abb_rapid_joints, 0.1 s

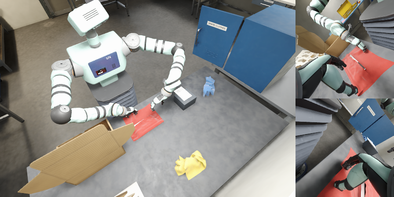R joints 90 37 -114 115 51 -21 39, 319 6 13, 1 0 -100, 1 100 0, 44, tips 12 13 105, 18 68 106, 3 70 105. L joints 61 64 -57 104 128 -73 -27, 438 160 137, -1 0 -100, 2 100 0, 59, tips 13 -4 105, 18 -75 105, 4 -75 105. Torso joints 296. Base. Camera 884 -138 925, -54 28 -79, 54 84 -7
T_ROB_R: MoveAbsJ [89.8,37.4,-113.6,115.2,51.2,-20.5,38.8], vmax, fine, tool0;
T_ROB_R: g_MoveTo 43.5;
T_ROB_R: Set_thumb [12.4,12.9,104.9];
T_ROB_R: Set_index [17.6,68.2,105.5];
T_ROB_R: Set_middle [3.2,69.9,105.3];
T_ROB_L: MoveAbsJ [60.6,64.1,-57.1,104.2,127.6,-72.6,-27.2], vmax, fine, tool0;
T_ROB_L: g_MoveTo 59.1;
T_ROB_L: Set_thumb [12.8,-3.7,104.9];
T_ROB_L: Set_index [18.2,-75.4,105.2];
T_ROB_L: Set_middle [3.6,-75.4,105.1];
Set_torso [296.4];
Set_base [0.0,0.0,0.0];

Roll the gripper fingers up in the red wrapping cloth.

T_ROB_R: MoveAbsJ [89.5,37.4,-113.7,115.1,51.0,-20.4,38.6], vmax, fine, tool0;
T_ROB_R: g_MoveTo 38.8;
T_ROB_R: Set_thumb [12.5,14.5,104.8];
T_ROB_R: Set_index [17.6,65.8,105.5];
T_ROB_R: Set_middle [3.2,66.5,105.3];
T_ROB_L: MoveAbsJ [59.7,61.9,-58.1,106.0,124.0,-70.4,-26.0], vmax, fine, tool0;
T_ROB_L: g_MoveTo 64.2;
T_ROB_L: Set_thumb [12.8,-0.2,104.9];
T_ROB_L: Set_index [17.7,-78.8,105.2];
T_ROB_L: Set_middle [3.7,-78.8,105.1];
Set_base [0.0,-0.2,0.0];
